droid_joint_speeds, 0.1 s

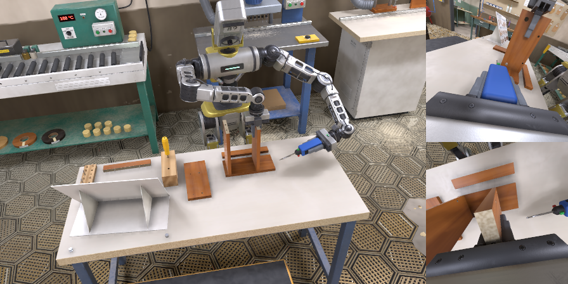R joints 100 9 -103 96 -81 79 -89, 388 30 199, 0 -1 -100, 11 99 -1, 16. L joints 47 54 -72 56 -19 81 -112, 462 267 114, 7 -98 -20, -99 -9 7, 42. Torso joints 464. Base. Camera 1637 -407 1194, -78 14 -62, 23 97 -7

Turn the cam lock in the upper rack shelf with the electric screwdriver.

[0.00, 0.00, 0.00, 0.00, 0.00, 0.00, 0.00, 1.00, 0.72, 0.75, -0.38, 1.12, -0.07, -1.01, 0.98, 0.71, -0.001, 0.000, 0.000, 0.00]
